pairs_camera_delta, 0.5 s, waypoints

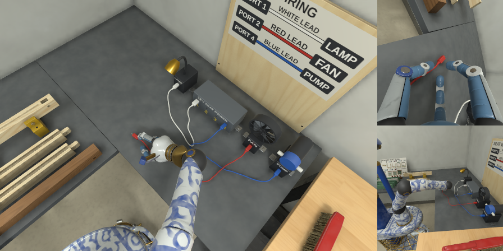R -161 61 834, -71 -17 68, 26 -96 3, 29, tips 0 -23 147, 19 11 147, -20 12 146. Base. Camera 826, 4 -44 -90

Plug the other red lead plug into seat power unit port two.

position x=-34 y=-20 z=+30 rotation rx=-0.3 ry=+1.5 rz=+3.3 grip=-1 index index_x=+0 index_y=+0 index_z=+0 middle middle_x=+0 middle_y=+0 middle_z=+0 | base forward=+0 left=+0 turn_left=+0.0
